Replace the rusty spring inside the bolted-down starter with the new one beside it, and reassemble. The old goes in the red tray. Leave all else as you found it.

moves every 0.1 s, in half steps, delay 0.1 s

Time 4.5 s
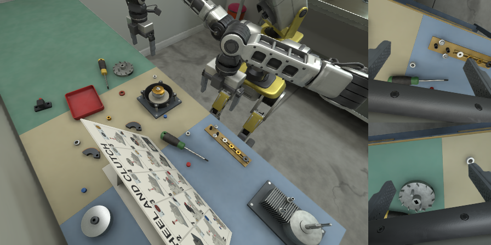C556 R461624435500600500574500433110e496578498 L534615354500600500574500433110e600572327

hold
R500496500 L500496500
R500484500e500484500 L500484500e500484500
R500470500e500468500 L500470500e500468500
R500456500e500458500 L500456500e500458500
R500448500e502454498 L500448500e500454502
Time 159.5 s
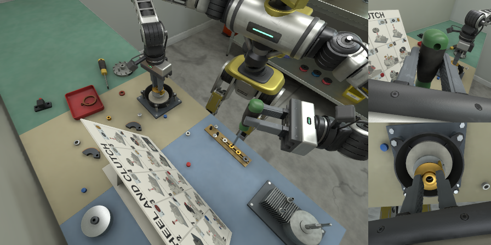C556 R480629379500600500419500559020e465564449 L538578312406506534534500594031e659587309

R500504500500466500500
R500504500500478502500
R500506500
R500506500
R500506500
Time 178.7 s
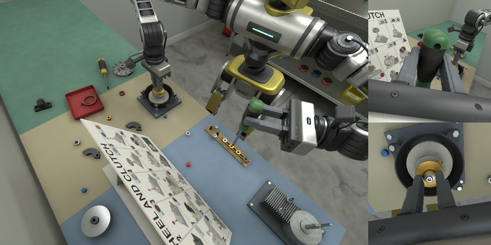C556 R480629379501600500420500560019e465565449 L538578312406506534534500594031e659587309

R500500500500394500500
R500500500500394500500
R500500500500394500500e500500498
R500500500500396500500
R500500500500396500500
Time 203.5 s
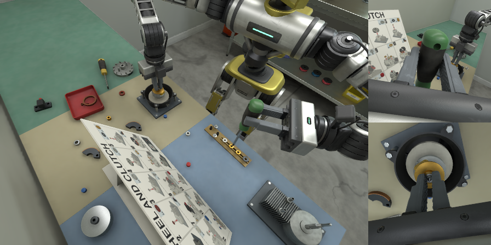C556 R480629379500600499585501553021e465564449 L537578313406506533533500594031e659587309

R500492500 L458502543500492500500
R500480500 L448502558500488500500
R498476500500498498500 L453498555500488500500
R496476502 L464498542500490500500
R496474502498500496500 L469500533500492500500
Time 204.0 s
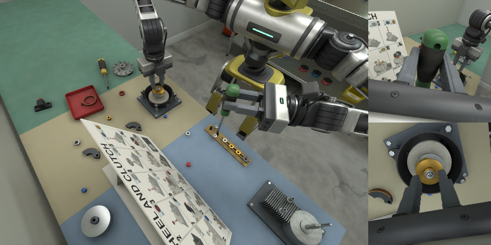C556 R480625379501600499584500554026e465563450 L526579325403506525525500597031e651580305

R498474502 L471500535500494500500
R492474505495500494495 L466498542502492500500
R485470510489500487500 L457500549502490500500e426390504
R478464516484500480500 L447502554498486500500e405398510
R474462521481500476500 L440504562498482498500e383406520
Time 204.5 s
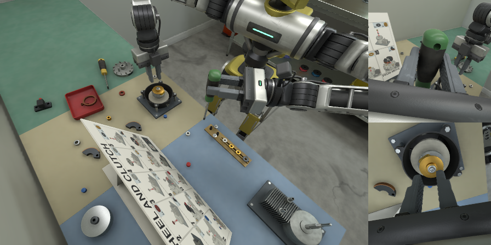C556 R477617381510599491584496554021e466564458 L515579337402505517517500599031e634554305

R472462523479500472503 L435502569500482498500e369412534
R470460525479500470500 L433502573500482500500e364430546
R468458525479500470500 L433500573500482502500e365446556
R468458523477500472500 L433502575500484500500e372460565
R472462521479500474510 L433502575500484500500e381472575
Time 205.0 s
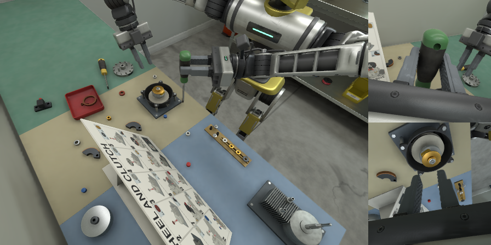C556 R469606388535589472582485556024e469569472 L498579356400505501501500600031e599536318

R480472516484500480500 L433502575500484500500
R487482511491500487500 L435502575500484500500
R494492505 L439502573500484500500
R498498500500500498500 L444508566500486500500
L461518546500490500500
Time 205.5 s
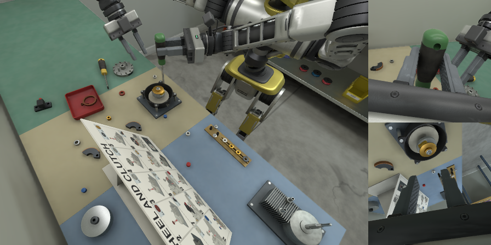C556 R466602390545582465580481557034e470571474 L481580375401505486486500599031e574536339

R500500500500500500500 L477526527
L491524511500498500500
L498520502
hold
hold
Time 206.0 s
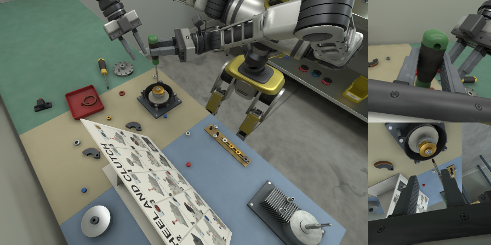C556 R466602391545582465580481557034e470571474 L478586379402505483483501599031e568540343

L500500500
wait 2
L498504500
L498510502e493514495
L498516502e491524489
L498520500e491526487
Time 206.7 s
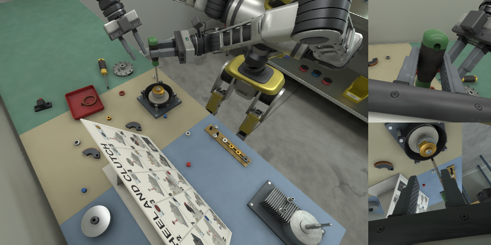C556 R466602391545582465580481557034e470571474 L477588379402506483483501599031e567542342

L498518500
L500514500
L500510500e495514492
L500510500500502500500e497520486
L500510500502508500500e502520480
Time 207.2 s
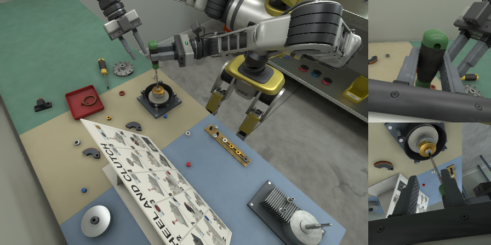C556 R466602391545582465580481557034e470570474 L477590379401505484484501599031e566546339

L498510500502514500500e509518471
L498510502500522498500e516514464
L498510504500526500500e520510464
L498508504500528500500
L498508504500530498500
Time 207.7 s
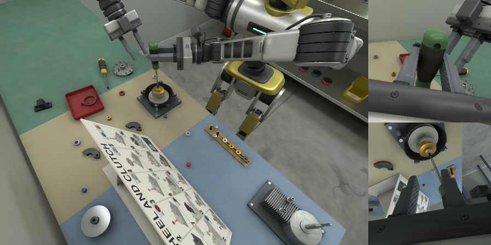C556 R466602391545582465580481557034e470571474 L477590379400504503503500600031e570549331

L498508504500530498500
L500508504500530500500
L500508504500530500500
L500508504500530498500
L501508506500532498500
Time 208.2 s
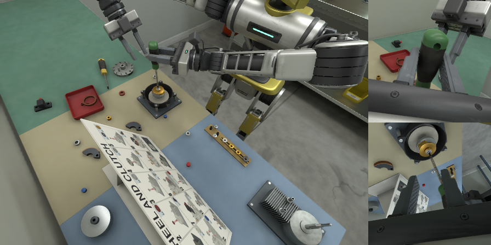C556 R466602391545582465580481557034e470571474 L477590380404505528528500596031e577554321

L501508506500532498500
L503508506500532500500
L503508506500530500500
L503508508500528500500
L501508506500520500500
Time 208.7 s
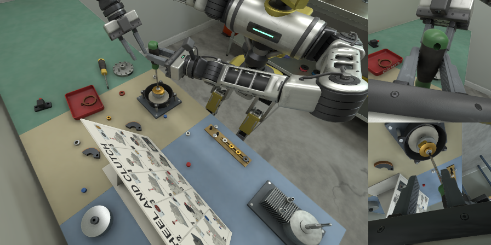C556 R466602391545582465580481557034e470571474 L478590381415505552552500585031e582570313

L500508504500502500500e498492502
L500508500500484500500e486422524
L498502498500482498500e487426526
L498496498
L500486498
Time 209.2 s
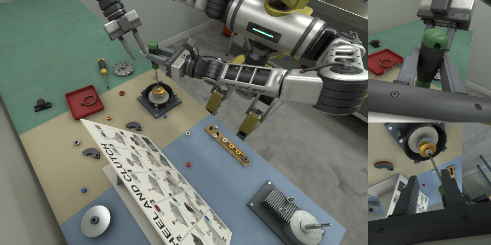C556 R466602391545582465580481557034e470571474 L477590381411505545545500589031e580561316

L502476500
L502476502
L500484500
hold
hold
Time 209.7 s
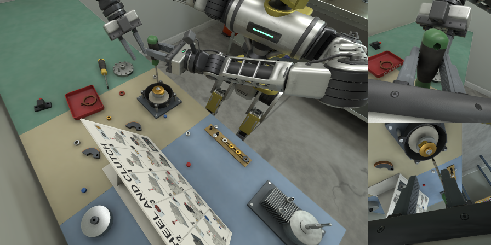C556 R466602390545582465580481557034e470571474 L478586381411506545545500589031e581558316

hold
R496498502502500504500 L500488500
R491496507507500509500 L502478496498500498500
R485494512514500517500 L503474488493500491500
R480492516518500522500 L506478477490500481500
R476488519521500526500 L507490467487502473500
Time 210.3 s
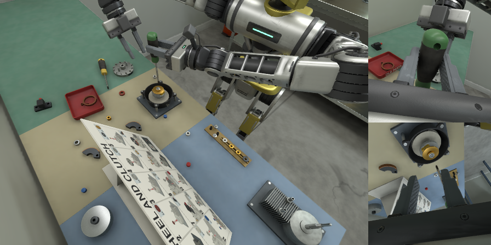C556 R464601392537588471581484556034e469569473 L478582379411511545545501589031e585550317

R472488521521500528500 L510506461485502469500
R472488521523500530500 L512516459483502468500
R472488523523500530500 L512518459482500466500
R474486521521500528500 L512520457482500466500
R476488519519500524500 L512524459483502468500
